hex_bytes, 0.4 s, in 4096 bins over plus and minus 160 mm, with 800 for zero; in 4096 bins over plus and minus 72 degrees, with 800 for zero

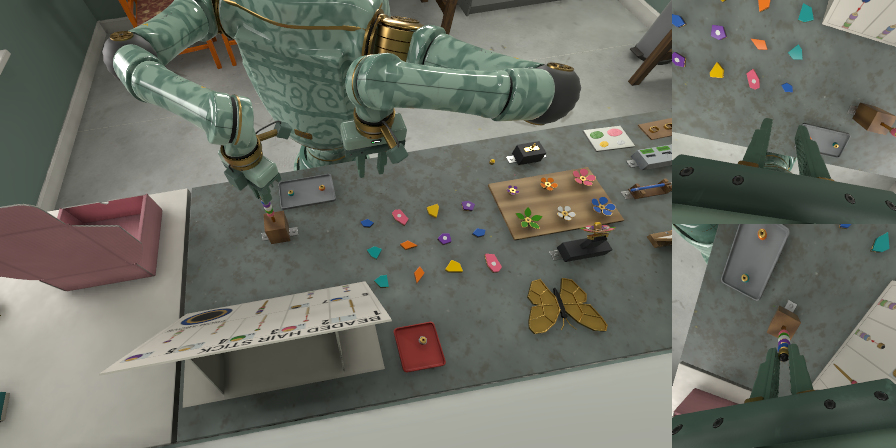R -186 573 393, 1 100 0, 78 -1 -63, 13. L 43 548 432, 0 100 0, -98 0 -19, 30. Base. Camera 756, -5 87 48, 100 5 0

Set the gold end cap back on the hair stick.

7FB8068017FE7FDD9DEEE800800800800800800BAC800800800
